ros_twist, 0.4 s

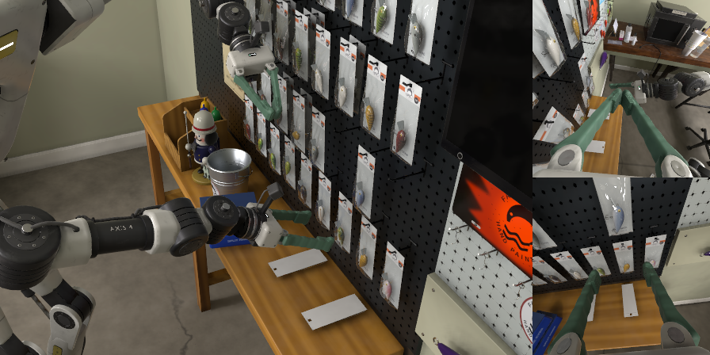R 758 192 307, 64 64 -42, 71 -70 0, 85. L 631 276 532, 61 -61 -50, -71 -71 0, 0. Camera 989 -729 1093, -29 77 -56, 94 35 0

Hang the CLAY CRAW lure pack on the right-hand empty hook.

right_twist: {linear: {x: -0.004, y: 0.000, z: -0.076}, angular: {x: 0.00, y: 0.02, z: 0.00}}
right_gripper: {position: 0.085}
left_twist: {linear: {x: 0.000, y: -0.002, z: -0.074}, angular: {x: -0.01, y: 0.02, z: 0.00}}
left_gripper: {position: 0.000}
